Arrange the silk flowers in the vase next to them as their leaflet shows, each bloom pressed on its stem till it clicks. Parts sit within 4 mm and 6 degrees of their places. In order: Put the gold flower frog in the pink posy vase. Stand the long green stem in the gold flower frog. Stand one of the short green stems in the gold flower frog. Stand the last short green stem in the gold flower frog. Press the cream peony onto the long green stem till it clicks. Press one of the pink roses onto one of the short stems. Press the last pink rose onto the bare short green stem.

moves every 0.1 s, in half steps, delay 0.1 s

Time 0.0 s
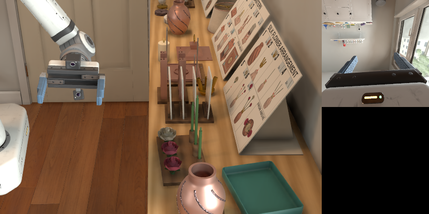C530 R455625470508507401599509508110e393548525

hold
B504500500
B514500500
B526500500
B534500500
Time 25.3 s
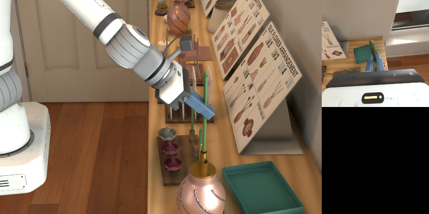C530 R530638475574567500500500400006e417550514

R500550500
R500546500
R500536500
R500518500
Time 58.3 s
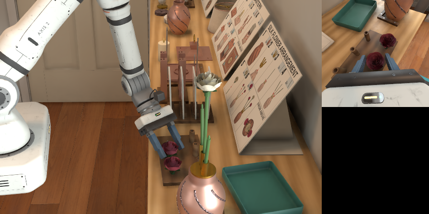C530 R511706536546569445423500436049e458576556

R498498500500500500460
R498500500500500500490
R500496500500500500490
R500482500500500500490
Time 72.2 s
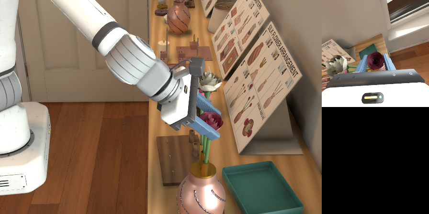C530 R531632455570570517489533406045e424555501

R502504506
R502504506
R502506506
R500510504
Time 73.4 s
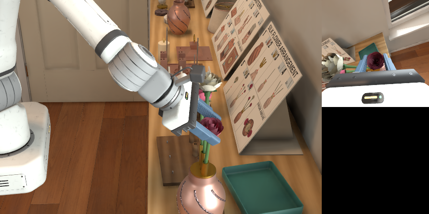C530 R531636458570570517489533406045e425555501

R502518506
R502522508
R502526508
R502502500500500500500
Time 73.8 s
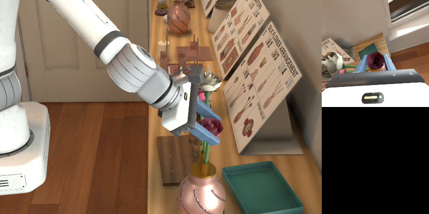C530 R531637458571569516489533406045e425555501

R504502500500500502500
hold
hold
hold
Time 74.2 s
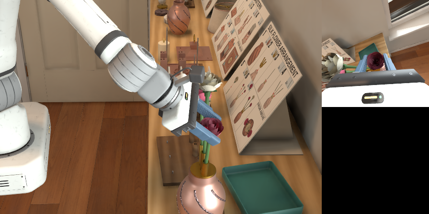C530 R531637458570569516489533406045e425555501

R500502500
R500500500500500500500
hold
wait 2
R500500500500500500513
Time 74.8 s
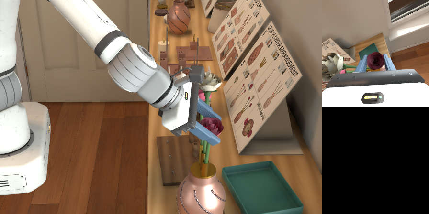C530 R531637458570569517489534406045e425555501

hold
hold
hold
hold
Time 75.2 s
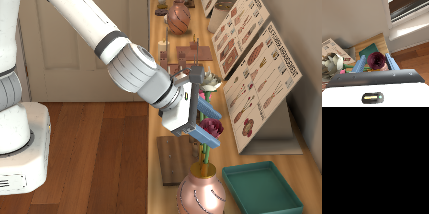C530 R531637458570569517489534407058e425555501

R490492498500500502500
R478482494
R464468492
R454458490500498500540
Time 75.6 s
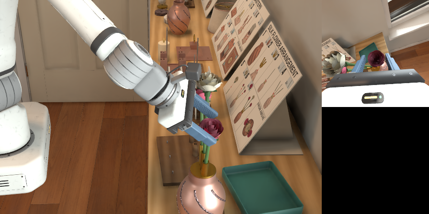C530 R527633457570570517489534407058e422554503

R444454488500498500540
R436456484500500500540
R432464482500500500540
R432468484500500500540
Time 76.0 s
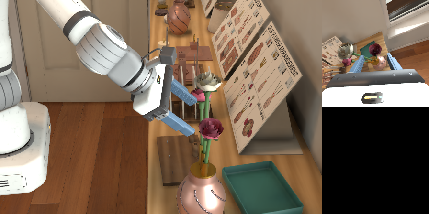C530 R515624454570569517489534406076e413551507

R442476486500500502534
R458482490
R478492494
R492498498
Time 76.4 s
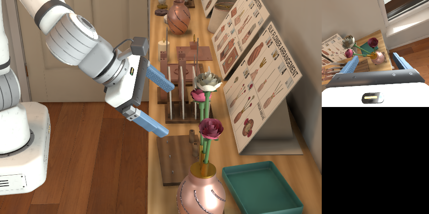C530 R506620452570570517489534406110e408549510

hold
R500500500
hold
hold
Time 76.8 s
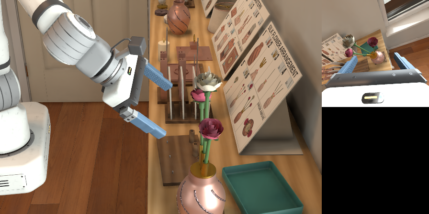C530 R505620452569570517489534406110e408549510

hold
hold
hold
hold
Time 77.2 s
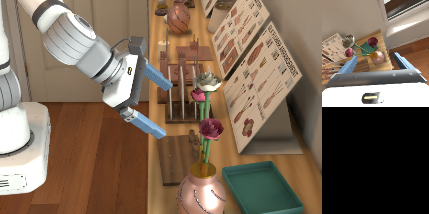C530 R505620452569570517489534406110e408549510

done
